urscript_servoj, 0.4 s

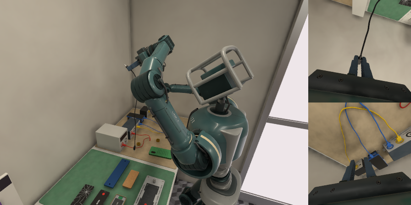R joints 87 60 -83 100 73 -83 55, 533 -324 165, 33 -8 -94, 25 97 0, 27. L joints 150 18 -96 86 -89 98 -104, 460 85 584, 79 23 -57, -28 96 0, 11. Torso joints 423. Base. Camera -66 693 775, 48 -76 -43, -84 -54 3
servoj([1.5167, 1.0399, -1.4532, 1.7488, 1.2720, -1.4428, 0.9653]) # right
rq_move(193) # right
servoj([2.6204, 0.3149, -1.6812, 1.4960, -1.5536, 1.7141, -1.8118]) # left
rq_move(230) # left
set_torso([0.423])
set_base([0.000, 0.000, 0.0000])

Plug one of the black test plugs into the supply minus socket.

servoj([1.5159, 1.0399, -1.4536, 1.7492, 1.2713, -1.4419, 0.9660]) # right
servoj([2.6295, 0.2493, -1.6743, 1.5008, -1.5194, 1.7018, -1.7493]) # left
rq_move(255) # left
set_base([0.000, 0.000, -0.0001])
